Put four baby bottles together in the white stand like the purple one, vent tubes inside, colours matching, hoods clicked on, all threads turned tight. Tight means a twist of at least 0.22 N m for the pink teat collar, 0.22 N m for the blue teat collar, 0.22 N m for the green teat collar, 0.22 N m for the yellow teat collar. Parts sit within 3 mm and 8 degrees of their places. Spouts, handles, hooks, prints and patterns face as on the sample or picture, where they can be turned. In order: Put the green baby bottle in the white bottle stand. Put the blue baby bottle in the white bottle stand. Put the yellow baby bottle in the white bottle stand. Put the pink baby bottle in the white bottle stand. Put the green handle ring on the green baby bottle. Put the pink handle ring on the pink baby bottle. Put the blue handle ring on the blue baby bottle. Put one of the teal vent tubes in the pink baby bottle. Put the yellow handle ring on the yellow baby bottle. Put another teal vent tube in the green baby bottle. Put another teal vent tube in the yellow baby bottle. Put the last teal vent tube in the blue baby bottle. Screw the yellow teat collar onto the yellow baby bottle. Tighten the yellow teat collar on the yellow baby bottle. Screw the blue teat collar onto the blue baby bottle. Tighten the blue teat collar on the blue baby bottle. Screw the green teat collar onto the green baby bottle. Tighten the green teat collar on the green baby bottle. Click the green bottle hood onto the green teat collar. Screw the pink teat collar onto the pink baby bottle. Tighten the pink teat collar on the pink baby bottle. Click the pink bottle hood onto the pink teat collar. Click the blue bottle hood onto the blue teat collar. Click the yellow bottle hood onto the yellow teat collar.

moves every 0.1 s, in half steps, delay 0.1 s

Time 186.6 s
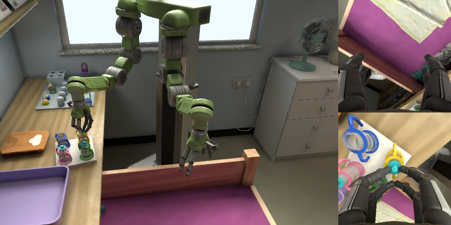C532 R395708541500600500556500583017t519485647i518518647m482507644r482492644e429663608 L534690465500600500432500427126t518574647i518426647m482426647r482574647e516652536

R500492506t500485501i500513501r500483502
R497482510t500489500i500508500
R491464517t500496500i500503500
R484452531t500501500
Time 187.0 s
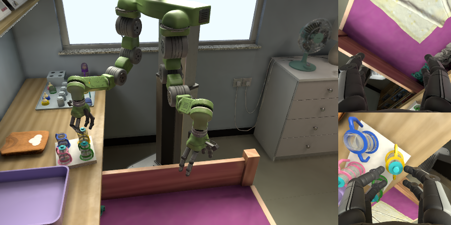C532 R395707541500600500556500583043t519470647i518529647m482527647r482472647e429663608 L534690465500600500432500427126t518574647i518426647m482426647r482574647e516652536

R470456554500502500500
R456470577500504500500
R445486592502506500500e498486548
R440498598502506500500e500490548 Le500500500
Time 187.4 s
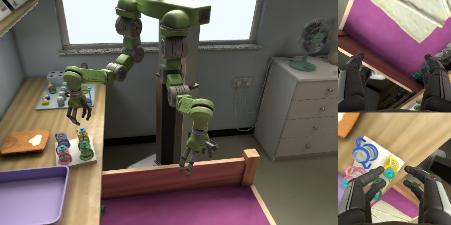C532 R390699549500600499556501583043t519470647i518529647m482529647r482471647e429659614 L534690465500600500432500427126t518574647i518426647m482426647r482574647e516652536

R440506600502506500500
R442510600502506500500
R442506600500506500500
R442506600500504500500
